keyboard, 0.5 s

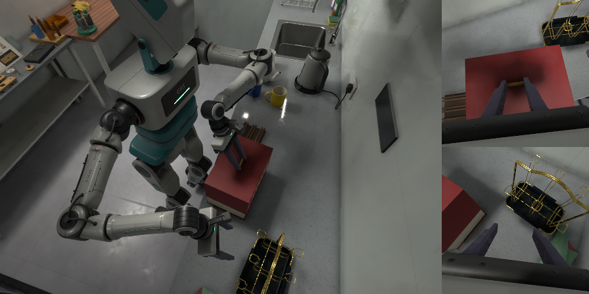R 18 837 206, 43 90 1, 2 1 -100, 86. L 65 789 492, 38 91 -19, -45 0 -90, 41. Base. Camera 1000, -1 81 58, 100 1 0

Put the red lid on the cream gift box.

L> f5 x10
